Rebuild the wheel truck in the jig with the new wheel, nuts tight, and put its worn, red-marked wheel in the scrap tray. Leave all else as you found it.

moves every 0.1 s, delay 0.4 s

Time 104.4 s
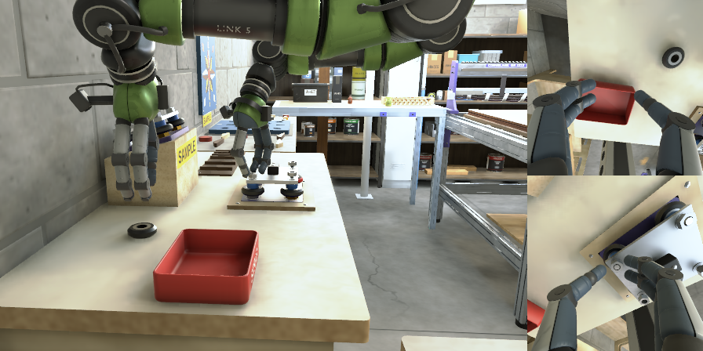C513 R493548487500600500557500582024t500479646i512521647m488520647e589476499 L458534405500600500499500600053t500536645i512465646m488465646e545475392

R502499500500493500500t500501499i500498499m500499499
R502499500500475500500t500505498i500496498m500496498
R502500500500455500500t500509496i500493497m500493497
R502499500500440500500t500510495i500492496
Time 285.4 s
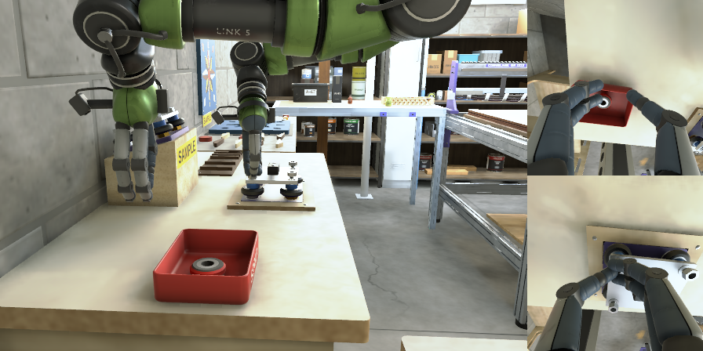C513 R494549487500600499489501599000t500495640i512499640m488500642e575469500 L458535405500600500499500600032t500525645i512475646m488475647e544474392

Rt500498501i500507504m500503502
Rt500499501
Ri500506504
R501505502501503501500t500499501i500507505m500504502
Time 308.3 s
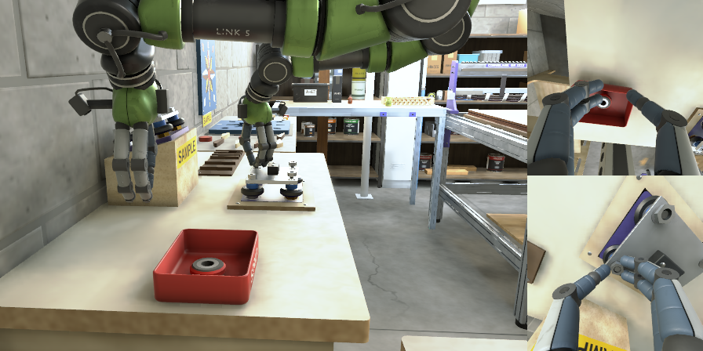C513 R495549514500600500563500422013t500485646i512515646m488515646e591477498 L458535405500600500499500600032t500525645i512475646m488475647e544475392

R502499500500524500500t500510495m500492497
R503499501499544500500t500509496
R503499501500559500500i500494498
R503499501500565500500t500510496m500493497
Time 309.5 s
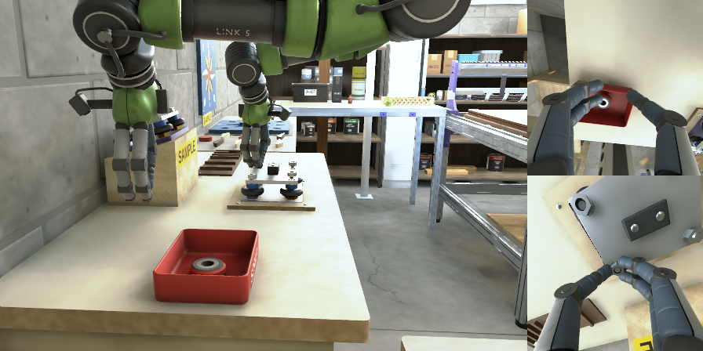C513 R496550514500600499450499414006t500489644i512512646m488512645e571467498 L458535405500600500499500600032t500525645i512475646m488475647e544475392

R501498499499566500500
R501498499499566501500
R500498500499566500500
R500498500499566501500
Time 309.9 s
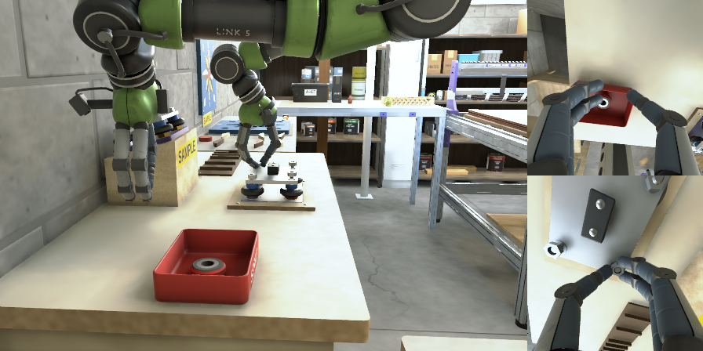C513 R496550514500600500404500473006t500489644i512512645m488512646e558456502 L458535405500600500499500600032t500525645i512475646m488475647e544475392

R499498500499567501500
R499498500500567501500
R499498500500567501500
R499498501499567501500
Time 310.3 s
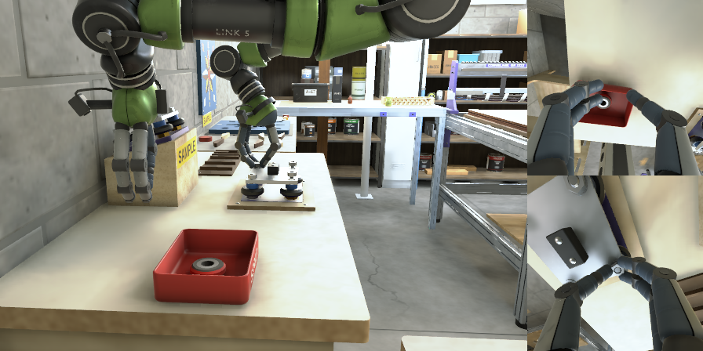C513 R496550513501600500412500547006t500489644i512512645m488512646e556453508 L458535405500600500499500600032t500525645i512475646m488475647e544475392

R499498501499567502500
R499498502499567502500
R499498502500567502500
R499498502500567502500
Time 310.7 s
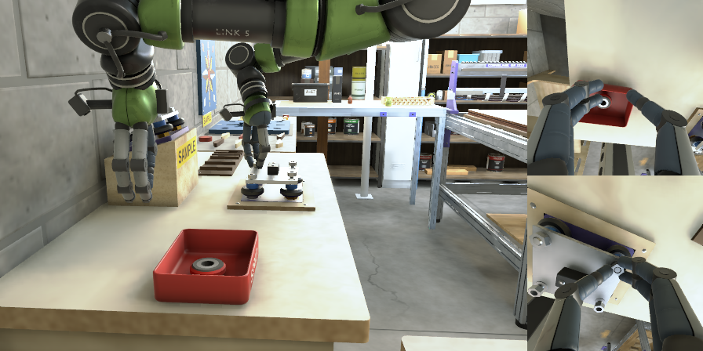C513 R496550513501600501469499595006t500489644i512512645m488512646e568463510 L458535405500600500499500600032t500525645i512475646m488475647e545475392

R499498502501567502500
R500498502501566502500
R500498502501565502500
R500498502500562502500
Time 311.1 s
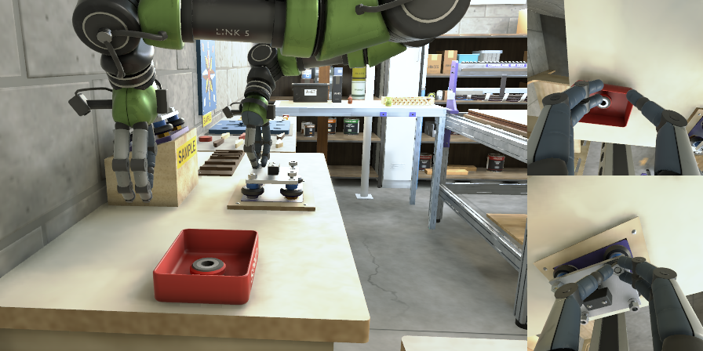C513 R495550513502600500545499590006t500489644i512512645m488512646e583473508 L458535405500600500499500600032t500525645i512475646m488475647e544475392

R500498501500546502500
hold
R501498500501509502500
hold
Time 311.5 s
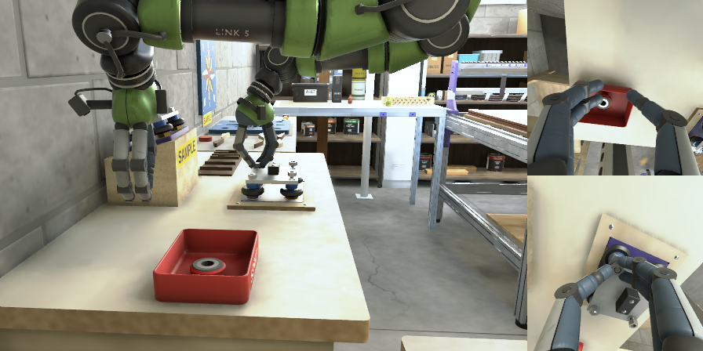C513 R495550513502600500594498534006t500489644i512512645m488512646e594478504 L458535405500600500499500600032t500525645i512475646m488475647e544475392

hold
hold
Rt500508497i500494498m500494498
Rt500501500i500499500m500499500
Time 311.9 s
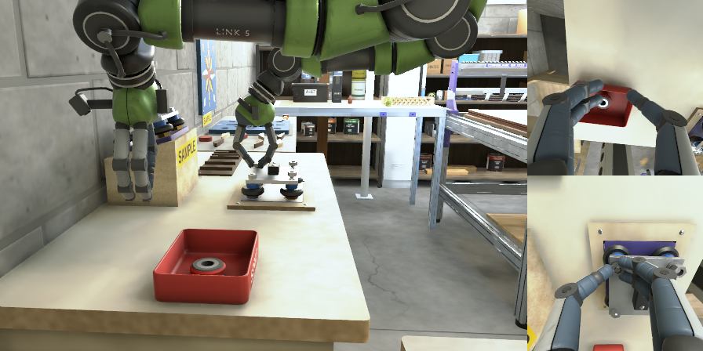C513 R495550514501600499600499503006t500489644i512512645m488512646e597479502 L458535405500600500499500600032t500525645i512475646m488475647e544475392

R501497500500498501500t500499500i500501500m500501500
R501496500500493501500t500498500i500502500m500503500
R501495500500477501500t500497500i500504500m500504500
R501494499501460501500t500497500i500504500m500504500
R501495499501445501500t500497499m500503500
R500496500500437501500i500501500
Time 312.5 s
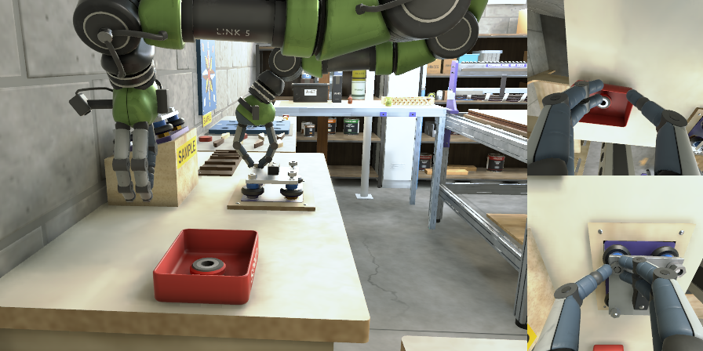C513 R495550514500600499600500504009t500487645i512514646m488513646e597479502 L458535405500600500499500600032t500525645i512475646m488475647e544475392

R500497500499433501500t500498500m500502500
R500498500499432501500t500498501i500501500
R501499500499432500500t500498501
R502499500499432500500
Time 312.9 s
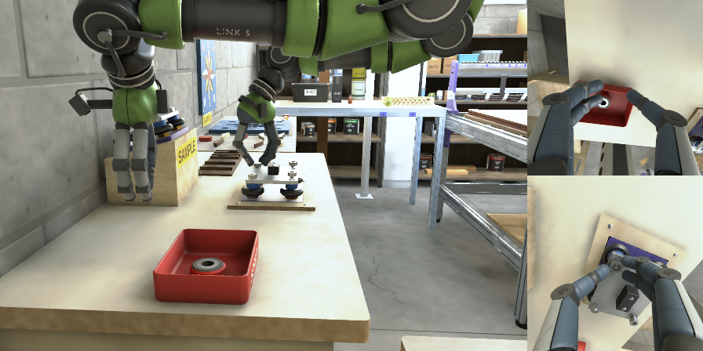C513 R495548513501600501588499548016t500483645i512517646m488517646e595478503 L458535405500600500499500600032t500525645i512475646m488475647e544475392

R503498500499432500500t500499500m500501500
R503498499499432500500t500499500
R503498500500432500500
R503498500500431500500
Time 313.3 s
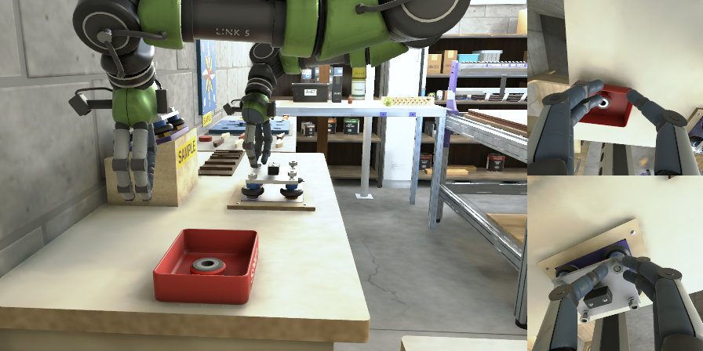C513 R495548513500600500527500596020t500481645i512518646m488518646e584473508 L458535405500600500499500600032t500525645i512475646m488475647e544475392

R503498501500431499500
R503498500500432499500
R503498501500432499500
R503498501500432500500
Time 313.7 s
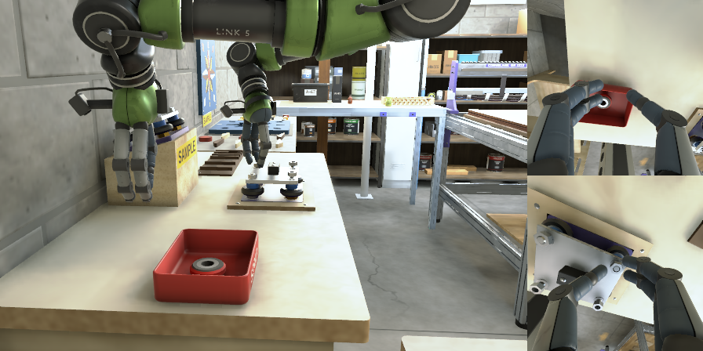C513 R496548513499600500450500587021t500480645i512518646m488519646e569464510 L458535405500600500499500600032t500525645i512475646m488475647e544475392

R503498501500431500500
R502498501500432500500
R502499501501432500500
R502499502501432500500
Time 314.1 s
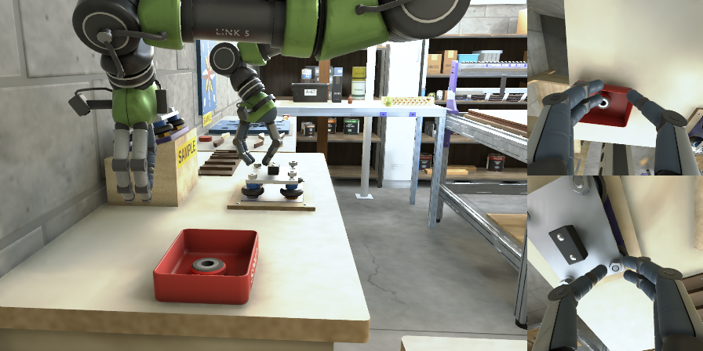C513 R496548514500600500403500524021t500480645i512518646m488519646e557455508 L458535405500600500499500600032t500525645i512475646m488475647e545475392

R502499502501432500500
R501499502501432500500
R501499501501431500500
R501499501500431500500
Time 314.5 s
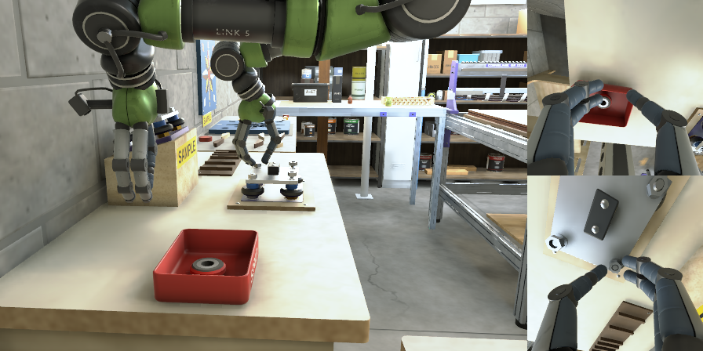C513 R496548514500600499415499447021t500480645i512518646m488519646e560458501 L458535405500600500499500600032t500525645i512475646m488475647e545475392

R501499501500431501500
R500499501500433501500
R501499501501448501500
R501499501501470501500
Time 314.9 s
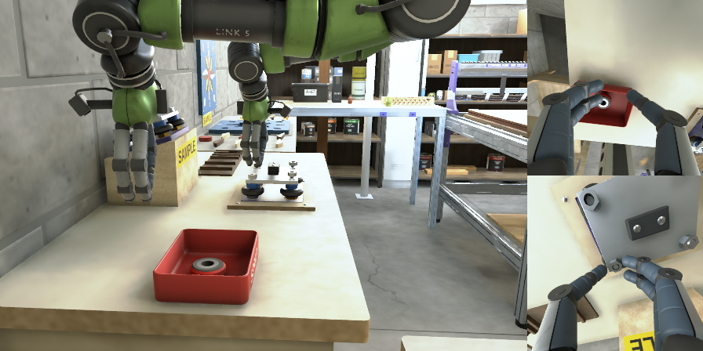C513 R495548514500600499479499402021t500480645i512518646m488519646e574469498 L458535405500600500499500600032t500525645i512475646m488475647e544475392

hold
hold
hold
hold
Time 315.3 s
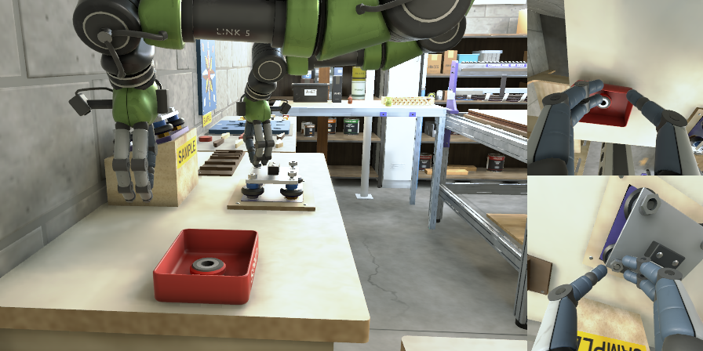C513 R495548514501600500548499412021t500480645i512518646m488519646e588476498 L458535405500600500499500600032t500525645i512475646m488475647e544475392

R501502500500498500500t500505500i500496500m500496500
R502504500500496500500
R502504500500496500500m500496500
Rt500505500i500496500m500496500
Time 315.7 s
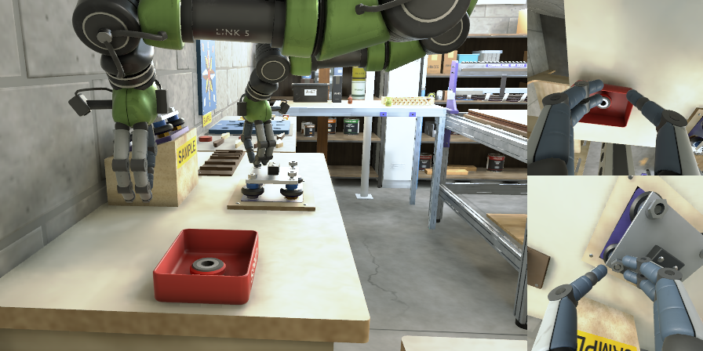C513 R495548514500600500552500415021t500480645i512518646m488519646e590477498 L458535405500600500499500600032t500525645i512475646m488475647e544475392

R501501500500501501500i500501500m500496500
R501500501500506500500m500496500
R502500500499525500500t500504498i500497499m500498499
R502500500499545500500t500508496i500492498m500495498
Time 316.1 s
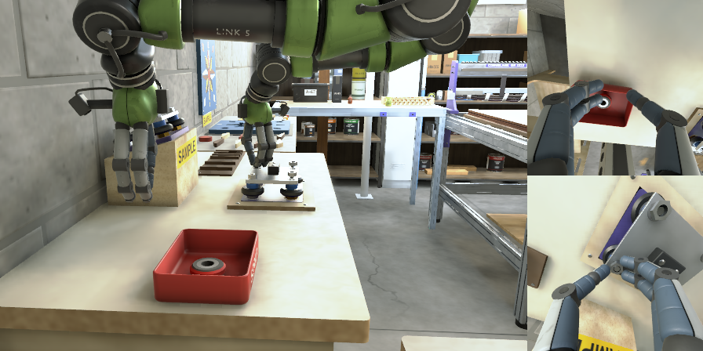C513 R495549514500600500555500417013t500485645i512515646m488515646e590477498 L458535405500600500499500600032t500525645i512475646m488475647e544475392

R502500500500561500500t500508496
R502499500501567500500t500510496i500492498m500495498
R503498500501569499500t500511495i500492497m500494497
R503498499500569499500t500512494i500491496m500493497
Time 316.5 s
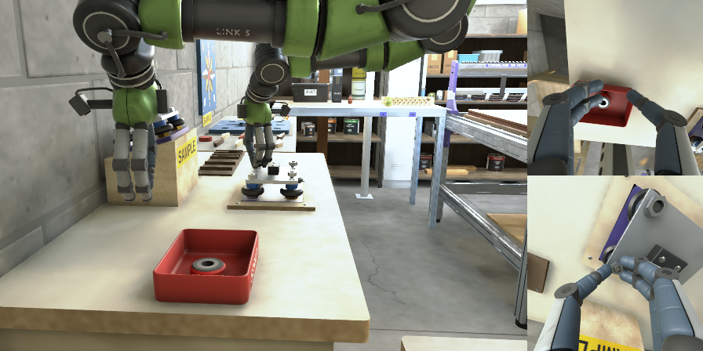C513 R495549514500600499542499409010t500487645i512515646m488513646e589476498 L458535405500600500499500600032t500525645i512475646m488475647e544475392

R502498499500569499500t500514494i500490496m500492497
R502498499500569499500t500513494
R502498499500570499500
R502498499500570499500m500493497
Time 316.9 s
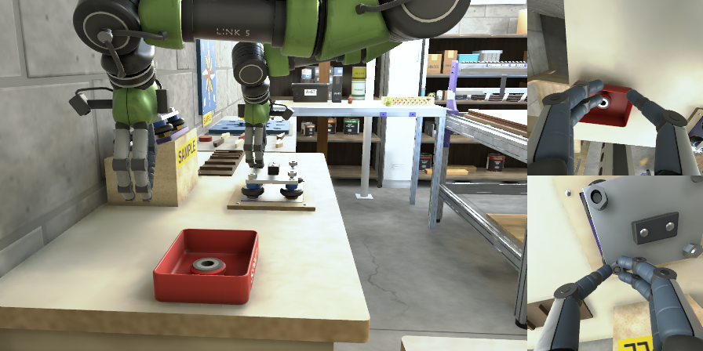C513 R496550514499600499468499405007t500488644i512513646m488511645e576470497 L458535405500600500499500600032t500525645i512475646m488475647e544475392

R502498499499570500500
R502498498499569500500
R501498498499569500500
R501498499499569500500
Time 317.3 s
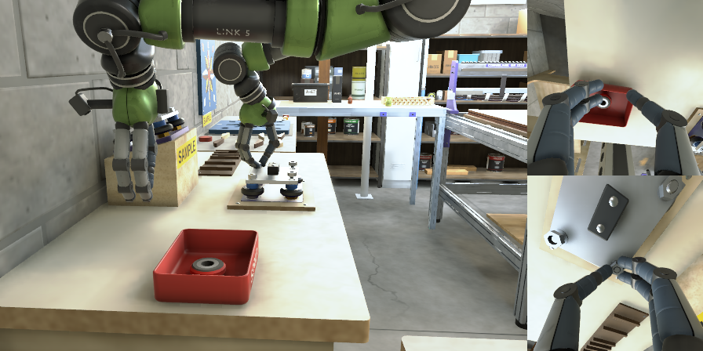C513 R496550514499600500409500458006t500488644i512512646m488511645e561459501 L458535405500600500499500600032t500525645i512475646m488475647e544475392

R500498499499570500500
R500498499499570501500
R500498499499570501500
R500498499499570501500
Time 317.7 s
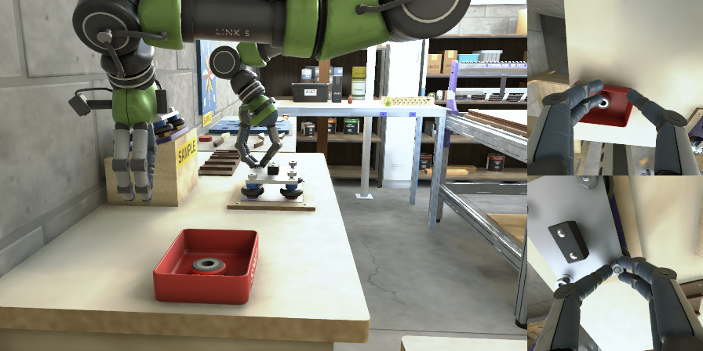C513 R496550513500600501407500536006t500488644i512512646m488511645e556453507 L458535405500600500499500600032t500525645i512475646m488475647e544475392

R500498500499569501500
R500498500499569501500
R500498500499569501500
R500498501499570501500
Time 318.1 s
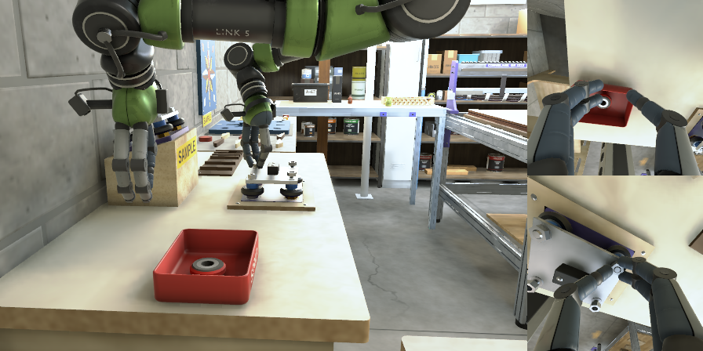C513 R496550513500600501462499592006t500488644i512512646m488511645e567463510 L458535405500600500499500600032t500525645i512475646m488475647e544475392

R500498501500570501500
R500498501500569502500
R500498502501567502500
R500498502501563502500
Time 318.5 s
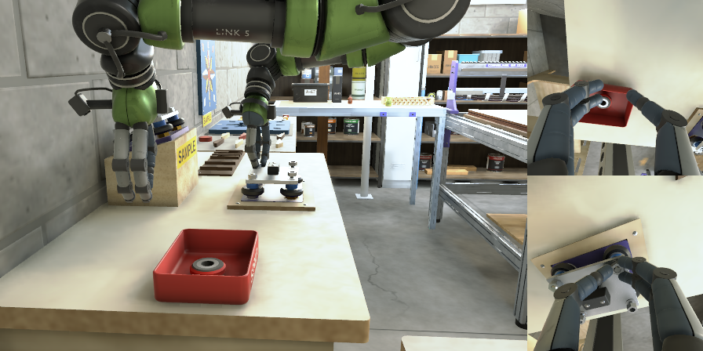C513 R495550513501600500540499592006t500488644i512512646m488511645e582472508 L458535405500600500499500600032t500525645i512475646m488475647e544475392

R500497501501547502500
R500497501500527502500
hold
Rt500512495i500489496
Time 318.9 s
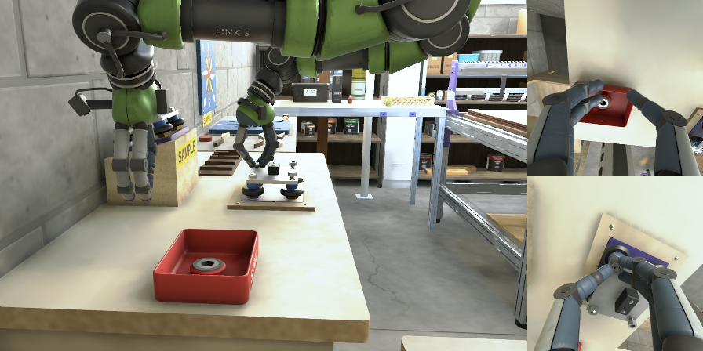C513 R495550513502600500594499535006t500488644i512512646m488511645e594478504 L458535405500600500499500600032t500525645i512475646m488475647e544475392

Rt500508497i500492497m500495498
R501498500
hold
hold
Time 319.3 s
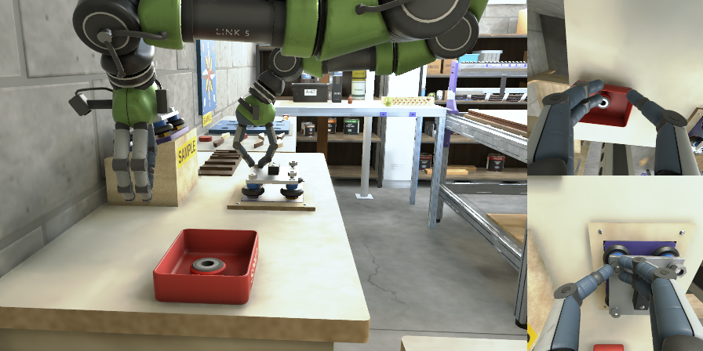C513 R495550514500600499600500503006t500489644i512513646m488511645e597479502 L458535405500600500499500600032t500525645i512475646m488475647e544475392

R501497500
R502497500
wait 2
Rt500508497
R501497500500499500500t500504499i500497499m500498500
R501497500500498500500t500499500i500501500m500501500
R501496500500494500500t500498500i500502500m500502500
R502495499500478500500t500497500i500503500m500503500
R502495499500461500500t500496500i500503500m500504500
